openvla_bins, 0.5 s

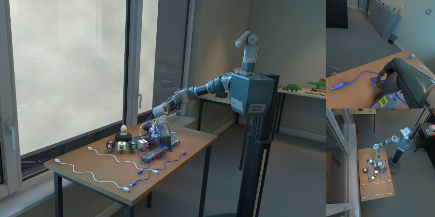R 36 227 1642, 14 95 29, 9 28 -95, 0, tips 14 36 123, 17 56 125, 7 45 63, -10 43 56, -22 42 50. Base. Camera 714, 7 -96 -26

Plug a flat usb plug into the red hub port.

144 138 152 149 90 49 0 129 126 129 128 133 130 128 128 127 128 128 128 128 128 128 128 128 128
